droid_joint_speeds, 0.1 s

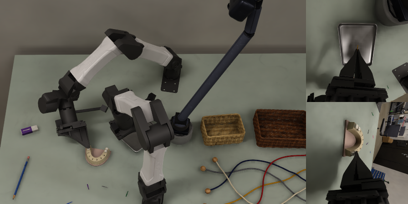R joints 42 49 72 38 37 23, 318 133 861, -37 74 -56, -31 47 83, 0. L joints 55 0 126 51 77 96, 147 33 865, -16 -17 -97, -65 76 -2, 2. Camera 25 1143 2385, 5 -63 -77, -99 -13 5

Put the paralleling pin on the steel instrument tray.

[0.00, 0.00, 0.00, 0.00, 0.00, 0.00, 1.00, 0.06, 0.00, 0.04, -0.08, -0.07, 0.12, 0.99]
